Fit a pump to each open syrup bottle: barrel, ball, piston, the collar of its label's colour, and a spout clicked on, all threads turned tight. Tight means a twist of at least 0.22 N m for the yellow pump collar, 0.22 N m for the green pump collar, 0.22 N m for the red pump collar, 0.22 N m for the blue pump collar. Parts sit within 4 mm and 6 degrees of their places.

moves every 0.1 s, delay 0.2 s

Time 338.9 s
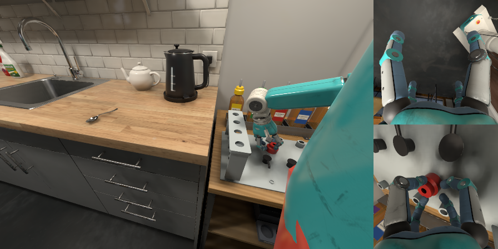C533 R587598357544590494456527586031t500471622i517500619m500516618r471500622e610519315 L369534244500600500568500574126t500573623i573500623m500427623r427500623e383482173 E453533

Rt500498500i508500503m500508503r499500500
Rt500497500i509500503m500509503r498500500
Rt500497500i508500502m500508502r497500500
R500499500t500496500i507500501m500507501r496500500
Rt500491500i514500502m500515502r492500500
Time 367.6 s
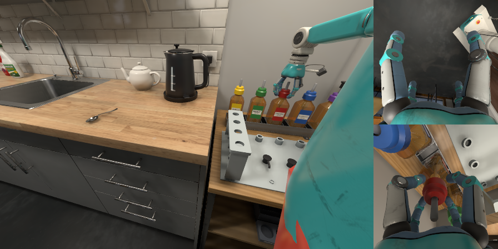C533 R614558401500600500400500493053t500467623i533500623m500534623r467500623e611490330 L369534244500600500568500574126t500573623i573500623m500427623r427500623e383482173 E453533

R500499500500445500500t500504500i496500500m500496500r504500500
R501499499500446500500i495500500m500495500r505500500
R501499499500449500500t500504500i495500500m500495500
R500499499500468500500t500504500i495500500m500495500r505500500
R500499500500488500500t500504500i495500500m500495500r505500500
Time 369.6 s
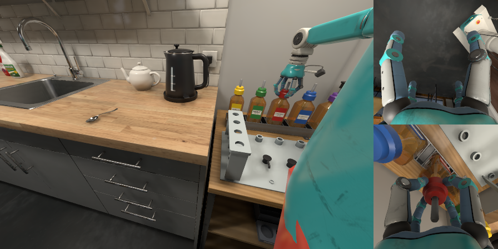C533 R614558401500600500405500532037t500474623i525500622m500524623r474500623e611490330 L369534244500600500568500574126t500573623i573500623m500427623r427500623e383482173 E453533

R500498499500553501500
R500498500500553500500
R500498500500553500500
R500498500501553501500
R500499499501553501500e502498499
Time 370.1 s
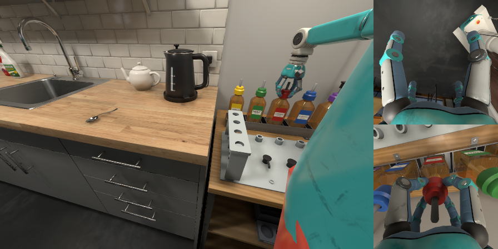C533 R614558401500600500474500597037t500474623i525500622m500524623r474500623e611491330 L369534244500600500568500574126t500573623i573500623m500427623r427500623e383482173 E453533

R501499499500552500500
R500498500500549500500
R500498500500532501500
Ri479501490m500479490r523501489
R500498499500503500500i479501490r523501489
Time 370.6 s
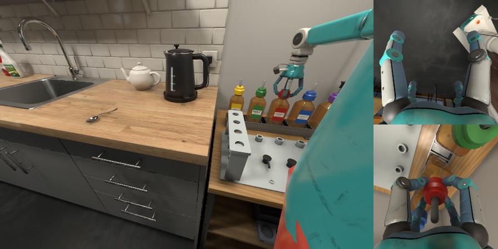C533 R614559401500600500560500580037t500474622i524500622m500524622r474500623e610491330 L369534244500600500568500574126t500573623i573500623m500427623r427500623e383482173 E453533

Ri479501490r523501489
Ri479501490r523501489
Ri479502490r523502489
Ri479502490r523502489
Rt500513495i483501493m500483493r519501492
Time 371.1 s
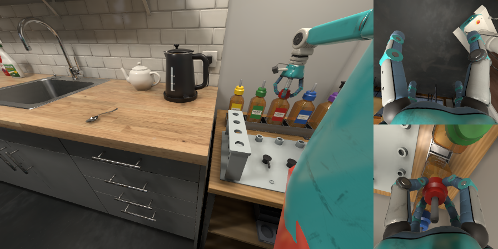C533 R615559401500600500563500577037t500474622i525500622m500524622r474500622e610491330 L369534244500600500568500574126t500573623i573500623m500427623r427500623e383482173 E453533

Rt500505499i493501498m500493498r508501498
Rt500499500i501500500m500501500r499500500
Rt500498500i502500500m500502500r498500500
R500499500t500497500i503500500m500503500r497500500
Rt500496500i504500500m500503500r497500500
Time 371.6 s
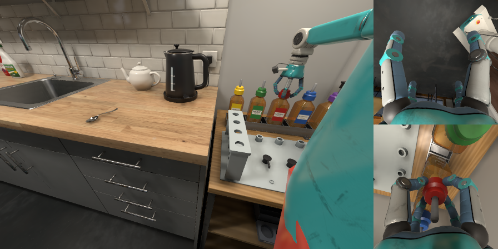C533 R615558401500600500564500577040t500473623i526500623m500526623r473500623e611491330 L369534244500600500568500574126t500573623i573500623m500427623r427500623e383482173 E453533

Rt500495500i506500500m500506500r495500500
hold
Ri504500500
hold
R500498499m500501500
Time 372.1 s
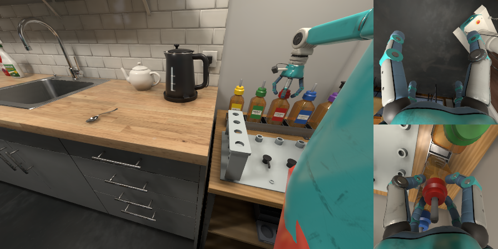C533 R614558401500600500564500576051t500467623i532500623m500532623r467500623e610491330 L369534244500600500568500574126t500573623i573500623m500427623r427500623e383482173 E453533

R500489499500495500500
R501478499500490500500
R500468499500486500500
R500463498500484500500t500501500i499500500m500499500r502500500
R495465492500486500500t500504500i494500499m500494499r506500499
R489471482500489500500t500502500i498500500m500498500r502500500
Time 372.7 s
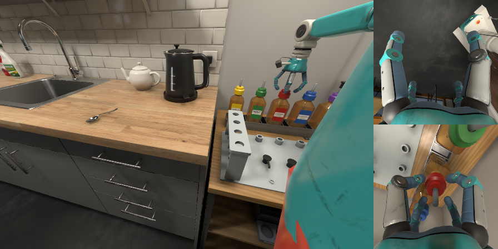C533 R614550401500600500554500584053t500467623i533500623m500533623r466500623e612487329 L369534244500600500568500574126t500573623i573500623m500427623r427500623e383482173 E453533

R482486470500488500500t500502499i497500499m500496499r504500499
R476502462499485501500t500501500i500500501m500499500r501500500
R476517459499483501500t500502500i498500500m500497500r503500500
R477526460500482500500t500507498i490500497m500490497r510500497
R478532462500482500500t500500501i499500500m500500501r500500501e513510480
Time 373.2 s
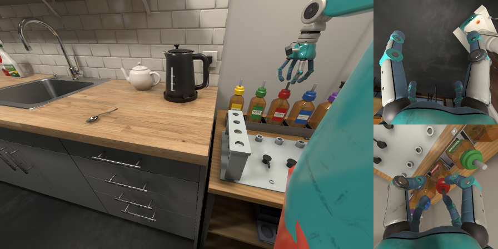C533 R607540390500600500531500595046t500470622i530500622m500529623r470500623e622477320 L369534244500600500568500574126t500573623i573500623m500427623r427500623e383482174 E453533

R478536464499482501500t500503500i495500499m500496499r504500499e509509485
R479538465499482501500t500498502i503500502m500504502r497500502
R480538466500482500500m500502501r498500501
R480538466500482500500
R480538466500482501500
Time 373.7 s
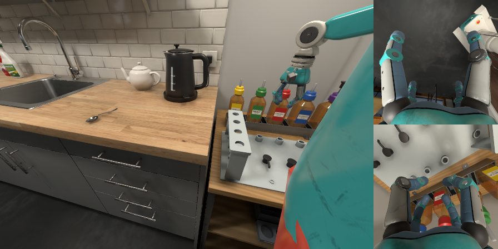C533 R595557370500600500498500600039t500473623i525500622m500525622r475500622e629483310 L369534244500600500568500574126t500573623i573500623m500427623r427500623e383482173 E453533

R480538466500482501500
R480538466500483500500
R481538468500484500500
R483538471500485500500
R488532479500489500500
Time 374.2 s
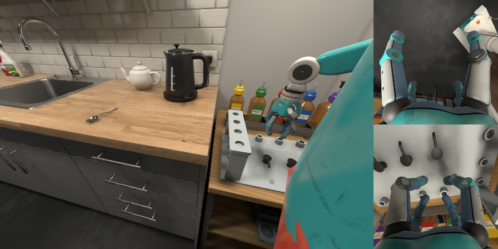C533 R584579352500600501465499594042t500472624i527500623m500527623r473500623e629491306 L369534244500600500568500574126t500573623i573500623m500427623r427500623e383482173 E453533

R493524488499493500500
R497514495
hold
hold
hold
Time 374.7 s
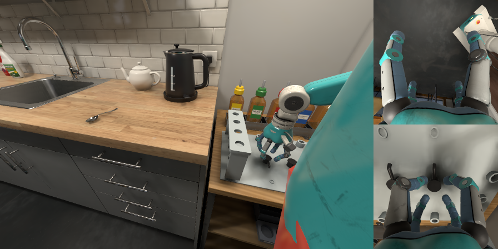C533 R578594342500600500449500586042t500472624i527500623m500527623r473500623e627502305 L369534244500600500568500574126t500573623i573500623m500427623r427500623e383482173 E453533

hold
hold
R501498501
hold
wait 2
R502502500501505500500t500501500i499500500r501500500
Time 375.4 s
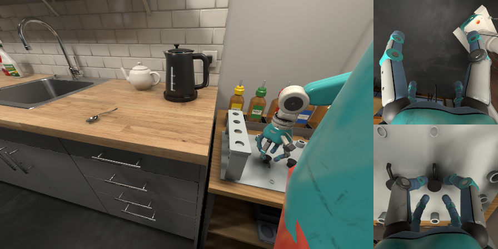C533 R578594342500600500449500586042t500472624i527500623m500527623r473500623e627502306 L369534244500600500568500574126t500573623i573500623m500427623r427500623e383482173 E453533

R502506500501510500500t500502500m500499500
R502511499501511501500
R502514500501509500500
R501513500501505500500
R500511500
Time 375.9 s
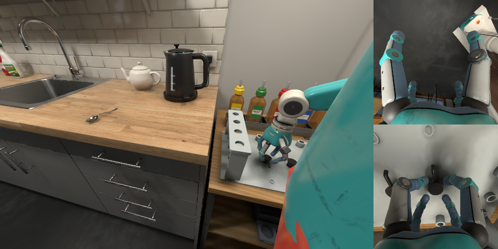C533 R579598342500600501460499592040t500474624i527500623m500527623r473500623e626505303 L369534244500600500568500574126t500573623i573500623m500427623r427500623e383482173 E453533

hold
R500501500
hold
Rt500506500i495500500m500495500r505500500
hold
Rt500506500i495500500m500495500r505500500
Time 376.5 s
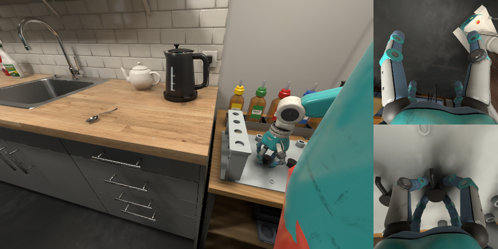C533 R579602342500600502463499593039t500474624i526500623m500526623r473500623e625509302 L369534244500600500568500574126t500573623i573500623m500427623r427500623e383482173 E453533

Rt500506500i495500500m500495500r505500500
Rt500506500i495500500m500495500r505500500
Rt500506500i495500500m500495500r505500500
Rt500506500i495500500m500495500r506500500
Ri495500500m500494500r506500500
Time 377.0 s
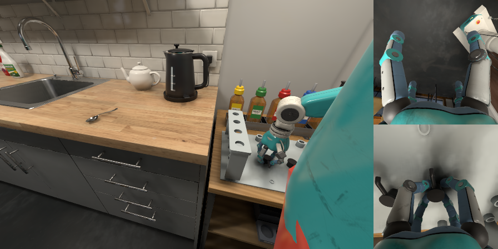C533 R579602342500600502463498593024t500483624i520500623m500520623r480500623e625509302 L369534244500600500568500574126t500573623i573500623m500427623r427500623e383482173 E453533

Rt500501499i495500500m500499500r506500500
Rt500505498i496500498m500495498r504500498
Rt500511495i489500494m500487494r511500494
Rt500516492i482500489m500480489r518500489
R500494500t500516491i480500489m500479488r520500488
